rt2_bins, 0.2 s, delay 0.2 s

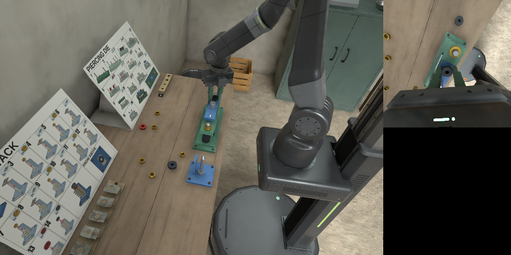R 367 -183 129, 0 0 -100, -89 -46 0, 27. Base. Camera 381 665 775, 6 -71 -70, -99 -14 6

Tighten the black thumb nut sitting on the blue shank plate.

0 128 128 128 128 128 40 214 128 128 128
